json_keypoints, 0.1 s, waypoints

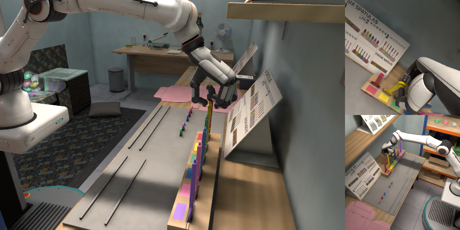R 837 -5 1023, -10 3 -99, 100 -1 -10, 7, tips 24 46 155, 25 87 156, 9 61 105, -14 57 94, -30 56 84. Base. Camera 864 -710 1315, -19 89 -42, 98 22 3
{"arm": {"points": [848.7, -8.2, 1142.6, 823.7, -4.8, 1024.5, 850.4, -4.9, 1021.9], "thumb": [24.3, 46.1, 154.8], "index": [25.0, 87.3, 156.5], "middle": [8.8, 61.2, 104.8], "ring": [-14.2, 57.1, 93.5], "little": [-30.5, 55.7, 84.0]}, "base": [0.0, 0.0, 0.000]}

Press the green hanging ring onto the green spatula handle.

{"arm": {"points": [848.9, -5.3, 1161.7, 824.7, -3.6, 1043.5, 851.1, -3.8, 1041.0], "thumb": [24.4, 46.2, 154.8], "index": [25.0, 86.7, 156.2], "middle": [8.6, 61.5, 104.4], "ring": [-14.3, 57.1, 93.2], "little": [-29.9, 55.4, 84.6]}, "base": [0.7, 0.0, 0.000]}
